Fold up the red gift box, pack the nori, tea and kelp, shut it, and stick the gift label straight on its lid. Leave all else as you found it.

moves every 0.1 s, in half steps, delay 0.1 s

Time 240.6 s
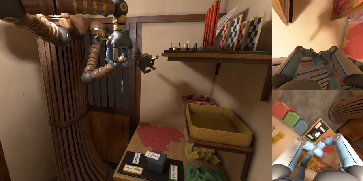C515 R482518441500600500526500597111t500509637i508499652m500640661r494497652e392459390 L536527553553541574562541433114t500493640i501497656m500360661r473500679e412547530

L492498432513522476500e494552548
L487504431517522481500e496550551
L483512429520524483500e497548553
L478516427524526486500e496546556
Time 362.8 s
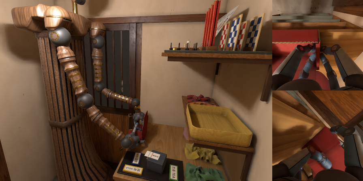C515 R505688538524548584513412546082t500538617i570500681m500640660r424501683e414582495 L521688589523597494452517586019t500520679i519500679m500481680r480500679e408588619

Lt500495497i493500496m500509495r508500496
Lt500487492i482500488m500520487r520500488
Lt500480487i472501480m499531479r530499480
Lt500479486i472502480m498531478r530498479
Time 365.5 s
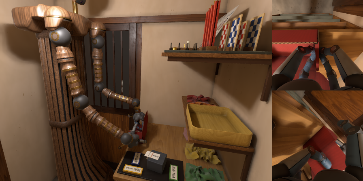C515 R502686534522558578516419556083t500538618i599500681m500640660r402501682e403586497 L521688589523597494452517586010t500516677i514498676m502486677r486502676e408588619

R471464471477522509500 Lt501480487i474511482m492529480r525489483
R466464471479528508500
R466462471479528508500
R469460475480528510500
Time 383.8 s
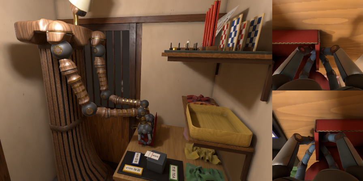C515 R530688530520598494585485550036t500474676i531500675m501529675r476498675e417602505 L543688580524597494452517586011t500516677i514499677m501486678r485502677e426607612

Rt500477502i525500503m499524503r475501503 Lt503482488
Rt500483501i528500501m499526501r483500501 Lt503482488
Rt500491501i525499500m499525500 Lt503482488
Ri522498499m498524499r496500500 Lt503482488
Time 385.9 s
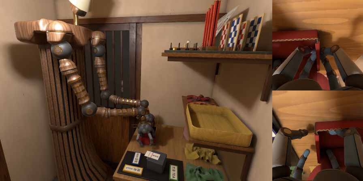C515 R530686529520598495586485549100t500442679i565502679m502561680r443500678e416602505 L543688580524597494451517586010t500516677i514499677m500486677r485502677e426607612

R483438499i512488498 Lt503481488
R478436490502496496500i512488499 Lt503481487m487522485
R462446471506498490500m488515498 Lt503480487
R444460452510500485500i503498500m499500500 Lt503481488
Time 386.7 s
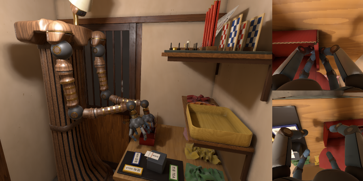C515 R515666518532595502583471548106t500442679i569497678m496568679r443500678e389608502 L543688580524597494452517586010t500516677i514499677m501486677r485502677e426607612

R487494478501500497500i493501500 Lt503482488
R502498480497498507500 Lt503482488
R517496466493496516500i497500500 Lt503482488
R526492450491494524500 Lt503482488
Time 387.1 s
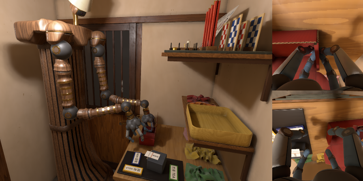C515 R511664513534594503582469548096t500442679i559500679m500558679r443500678e383608502 L543688580524597494452517586010t500516677i514499677m501486677r485502677e426607612

R519492430491492528500 Lt503482488
R505494415493492532500 Lt503482488
R482496408497494530500 Lt503482488
R462498409501498525500 Lt503482488
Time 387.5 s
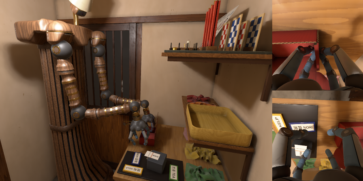C515 R515663498515599498583488554096t500442679i558500679m500558679r443500678e400606499 L543688580524597494452517586010t500516677i514499677m501486677r485502677e426607612

R458522430503500517500 Lt503482488
R470550457502500511500 Lt503482488
R483558480 Lt503482488
R495544491 Lt503482488
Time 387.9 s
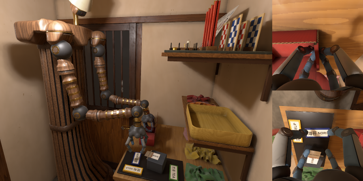C515 R507669483501600500584499555096t500442679i558500679m500558679r443500678e403605496 L543688580524597494452517586010t500516677i514499677m501486677r485502677e426607612

R497522499 Lt503482488
R498506501 Lt503482488
R498500501500500500500 Lt503482488
Lt503482488
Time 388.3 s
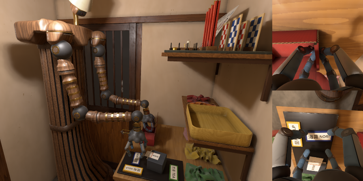C515 R507675482500600500584500555096t500442679i558500679m500558679r443500678e403606496 L543688580524597494452517586010t500516677i514499677m501486677r485502677e426607612

Rt500499500i501500500m500501500r498500500 Lt503482488
R498506501t500496500i504500500m500504500r496500500 Lt503482488
R498516501 Lt503482488
R500530500 Lt503482488
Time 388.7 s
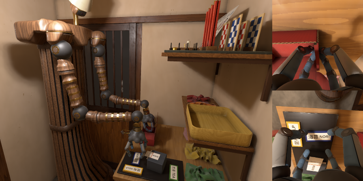C515 R507676482500600500584500555098t500441679i559500679m500559679r441500678e403605496 L543688580524597494452517586010t500516677i514499677m501486677r485502677e426607612

R502542499 Lt503482488
R502544499 Lt503482488
R500536500 Lt503482488
R498526501 Lt503482488
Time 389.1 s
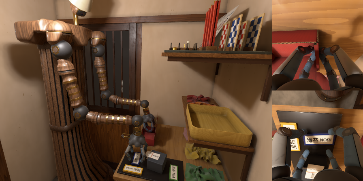C515 R507684482500600500584500555103t500438679i562500679m500561679r439500678e404605496 L543688580524597494452517586010t500516677i514499677m501486677r485502677e426607612

R498520501 Lt503482488
R498514501 Lt503482488r521485485
Lt503482488
Lt503482488
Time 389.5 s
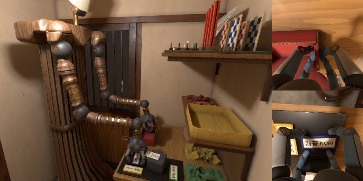C515 R507689482500600500584500555103t500438679i562500679m500561679r439500678e405605496 L543688580524597494452517586010t500516677i514499677m501486677r485502677e426607612

Rm500501500 Lt503482488r521485486
Rt500501500i499501500m500499500r500500501 Lt503482489r520485487
Rt500505500i495501500m500495500r504500500 Lt502486491i485512490m488518488r517487489
Lt502488493i488511492m490515490r514488491
Rt500505500i495500500m500495500r505500500 Lt502490494i490510494m491514492r512489493
Rt500505500i495500500m500495500r504500500 Lt502490495i491509495m491513493r511490494
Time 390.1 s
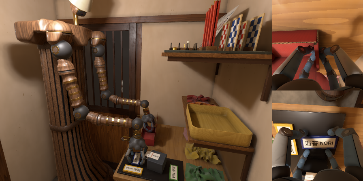C515 R507689482500600500584500555095t500443679i559500679m500557679r442500679e404605496 L543688580524597494452517586011t500516677i514498677m501486677r485502677e426607612

Rt500505500i495500500m500495500r504500500 Lt501491495m492512493r510490494
Rt500505500i495500500m500495500r505500500 Lt501492496i492509496m492511494r509490495
Rt500505500i495500500m500495500 Lt501492496r509491495
Rt500505500i495500500m500495500r504500500 Lt501492496i492508496
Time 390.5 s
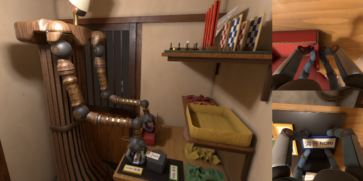C515 R507689482500600500584500555084t500449679i555500679m500552679r447500679e405605496 L543688580524597494452517586011t500517677i515498677m501486678r484502677e426607612

Rt500499500i495500500m500495500r499500500 Lt501492496i493508496m493510494
Rt500499500i495500500m500500499 Lt501492495r508491495
R497500499t500504499i496500499m500496499r504499499 Lt501492495
Rt500509498i491500498m500491498r510499498 Lt501492496
Rt500511497i487500496m501487497r514499497 Lt501493496
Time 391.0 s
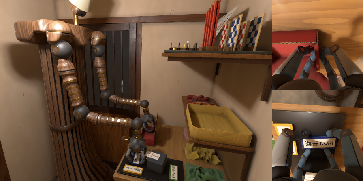C515 R507689482500600500584500555081t500449679i553500679m499550679r447501679e405605496 L543688580524597494452517586011t500517677i515498677m501485678r484502677e426607612

hold
Ri490502497
hold
Rt500507498
hold
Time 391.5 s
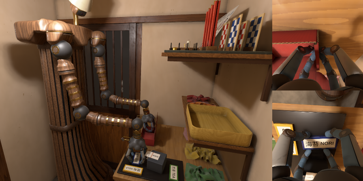C515 R507689482500600500584500555076t500452678i550498678m499548678r450502678e404605496 L543688580524597494452517586011t500517677i515498677m501486678r484502677e426607612

hold
R498488501i491504498r511497497
R498474501
R498450501
R497428499
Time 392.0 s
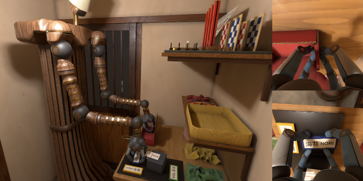C515 R507685482500600500584500555076t500452678i550499678m499548678r450502678e404605496 L543688580524597494452517586011t500517677i515498677m501486678r484502677e426607612

R497416499
R498412501i492505498m503489497r511496497
R509420518499502498500
R523434542498504492500
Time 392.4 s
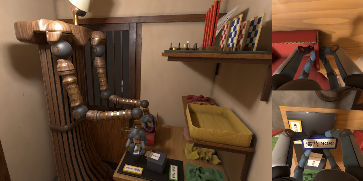C515 R508667482501600500584499555076t500452678i550499678m499548678r450501678e403605496 L543688580524597494452517586011t500517677i515498677m501486678r484502677e426607612

R534462566497506488500
R541492585497506483500
R538510596495506484500
R531514603497504488500
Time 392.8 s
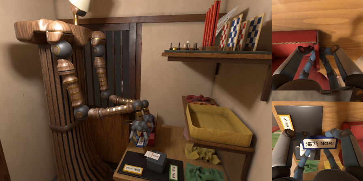C515 R516662497511599497586492551076t500452678i550499678m499548678r450501678e404605498 L543688580524597494452517586011t500517677i515498677m501486678r484502677e426607612

R526512603498502489500
R522510603499500491500
R519510603499500491500i492506498m504488496r511495497
R517512599
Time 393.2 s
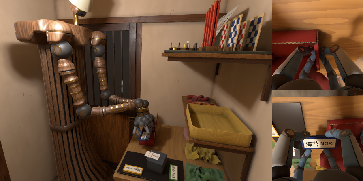C515 R522665520517598494586488550076t500452678i550499678m499548678r450501678e407605502 L543688580524597494452517586011t500517677i515498677m501486678r484502677e426607612

R519510598
R519510594501498497500
R518518585503498501500
R517528571505500509500
